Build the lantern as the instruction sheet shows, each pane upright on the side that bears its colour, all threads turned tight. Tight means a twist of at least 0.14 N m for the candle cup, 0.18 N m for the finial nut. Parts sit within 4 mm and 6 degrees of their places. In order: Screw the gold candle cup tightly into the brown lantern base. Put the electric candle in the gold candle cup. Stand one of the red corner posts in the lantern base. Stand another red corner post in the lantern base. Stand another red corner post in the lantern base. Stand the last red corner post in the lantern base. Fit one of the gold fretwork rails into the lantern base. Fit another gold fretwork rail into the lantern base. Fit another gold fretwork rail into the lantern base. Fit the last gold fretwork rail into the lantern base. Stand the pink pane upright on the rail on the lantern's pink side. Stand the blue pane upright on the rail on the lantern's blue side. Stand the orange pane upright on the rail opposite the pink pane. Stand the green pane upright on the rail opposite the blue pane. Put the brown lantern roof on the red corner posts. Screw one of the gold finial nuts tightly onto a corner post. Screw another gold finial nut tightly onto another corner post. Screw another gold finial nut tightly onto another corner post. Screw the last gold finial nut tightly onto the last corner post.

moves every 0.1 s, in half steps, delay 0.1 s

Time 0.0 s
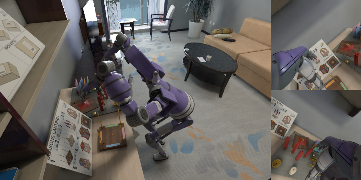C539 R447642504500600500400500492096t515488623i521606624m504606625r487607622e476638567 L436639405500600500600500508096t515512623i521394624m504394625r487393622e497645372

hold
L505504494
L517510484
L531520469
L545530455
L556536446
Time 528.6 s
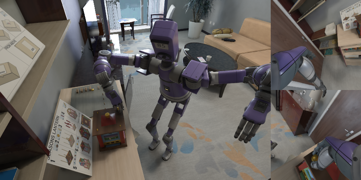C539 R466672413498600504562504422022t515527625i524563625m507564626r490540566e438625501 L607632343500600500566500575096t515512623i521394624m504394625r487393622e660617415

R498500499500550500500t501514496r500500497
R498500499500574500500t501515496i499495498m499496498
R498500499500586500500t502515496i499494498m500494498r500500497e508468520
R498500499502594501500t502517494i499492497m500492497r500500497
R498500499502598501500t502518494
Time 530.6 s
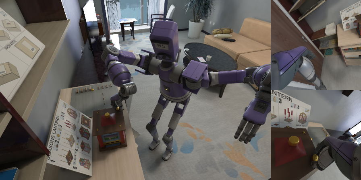C539 R465672413503600497423504563018t515529624i524561625m506563624r490543556e457601463 L607632342500600500566500575096t515512623i521394624m504394625r487393622e660617415

Rt500515495i499495498m500495498
R500500504501494498500t500504499i500498500m500499500
R500500504501468498500t500499500i500501500m500501500
R499500502499438497500t500499500i500502500m500502500
R500500500499412497500t499499500i500502500m500503500e479490550
R502500501501396498500t499499499i500503500m500503500
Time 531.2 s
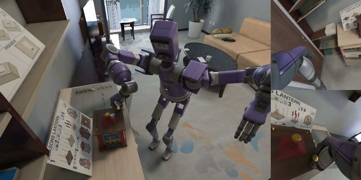C539 R465672413503600498407504538023t517526624i524563625m506564624r490543556e454600469 L607632342500600500566500575096t515512623i521394624m504394625r487393622e660617415

R502500501501392498500t499499499i500503500m500503500
R501500498499388497500e460514588
R501502498499390497500i500503500r500499502
R503500499501388498500
R503502499501390498500t500499501m500501501r500499505e469540592
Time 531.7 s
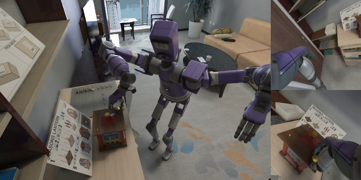C539 R465672413504600503417505444028t516524623i524567625m506568624r490542557e445605491 L607632343500600500566500575096t515512623i521394624m504394625r487393622e660617415

R503500499499392497500i500502501r500499505
R502500501499396497500m500501501r500499505
R502500501499402497500e487536547
R503502499499404497500
R501502498499406497500e487546509
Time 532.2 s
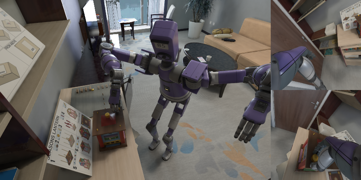C539 R466672413500600506497505400031t515523624i524569626m506569625r490541563e441614505 L607632343500600500566501575096t515512623i521394624m504394625r487393622e660617415

R500502500498412499500r500500501e484564487
R500502500498416499500
R500502500499432497500
R502502501501462498500
R502500501500486500500
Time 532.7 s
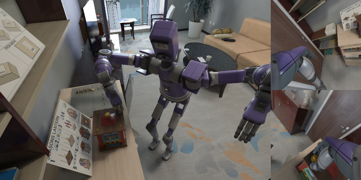C539 R466672413498600503562504422031t515523624i524569626m506569625r490541564e438625501 L607632343500600500566500575096t515512623i521394624m504394625r487393622e660617415

hold
hold
R500502500502502501500t500505500i500495500m500496500r500499502
Ri500494500m500495500
Rt499505500i500494500m500495500
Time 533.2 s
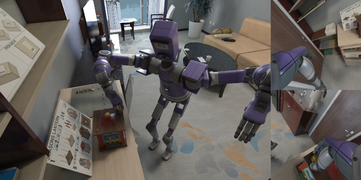C539 R466672413498600504563504423027t516525624i524568626m506567625r490540565e438625500 L607632343500600500566500575096t515512623i521394624m504394625r487393622e660617415

R497502501500502500500t499502500i500496500m500496500
Rt500506499i500497499m500498499
R500502500500506500500t501514496i499494498m500494497r500500498
R500502500500532500500t502522492i498490496m500490495r500500497
R498500499500560500500
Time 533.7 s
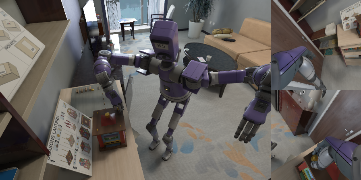C539 R466672413498600504559504420019t515529624i524562625m506564625r490540565e438624502 L607632343500600500566500575096t515512623i521394624m504394625r487393622e660617415

R498500499501580503500t503522493i498490497m500489496r500500497
R498500499501592503500t503521493r500500497e508464515
R498500499500596500500
R498500499500600500500r500500497
R496500500500600500500t503519494
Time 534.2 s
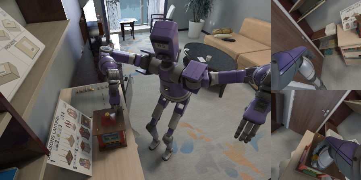C539 R466672413501600505487505401018t515530624i524562625m506564625r490540560e440617503 L607632343500600500566500575096t515512623i521394624m504394625r487393622e660617415

R496500500500606500500r500501497e514458437
R497500501500610500500t502518494i498491497m499490496
R497500501502612501500
R496500503502612501500t501517495m500491497r500501499e531470403
R496500503502610501500m500492497
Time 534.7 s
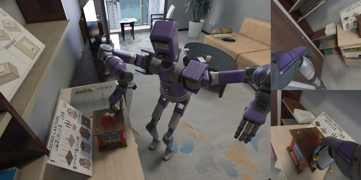C539 R466672413505600502411505455018t516530624i524562625m505563625r490541557e445608483 L607632343500600500566500575096t515512623i521394624m504394625r487393622e660617415

R498500504500608500500e534486419
R500500504500608500500i499492498m500493497r500501499e541476427
R500500504502600501500e544472439
R500500504502590501500t500517495i499493498m500494497r499501499e543472450
R500500504500564500500t500516495
